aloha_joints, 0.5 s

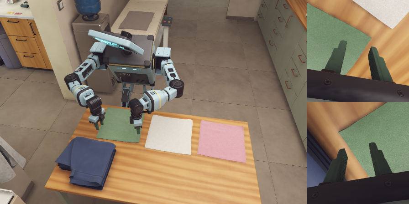R joints 121 18 -82 72 -94 96 -21, 613 -102 893, 2 0 -100, -96 27 -2, 39. L joints 125 26 -88 77 -90 93 -20, 609 154 895, 3 1 -100, 95 32 3, 39. Torso joints 334. Base. Camera 1510 394 2033, -71 -11 -69, -15 99 0
[2.181, 0.457, -1.543, 1.351, -1.568, 1.623, -0.356, 0.36, 2.113, 0.323, -1.433, 1.256, -1.644, 1.675, -0.369, 0.36, 0.334, 0.000, 0.000, 0.000]

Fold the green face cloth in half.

[2.168, 0.373, -1.545, 1.174, -1.561, 1.627, -0.402, 0.36, 2.107, 0.276, -1.436, 1.100, -1.643, 1.671, -0.422, 0.36, 0.334, 0.000, 0.000, 0.000]
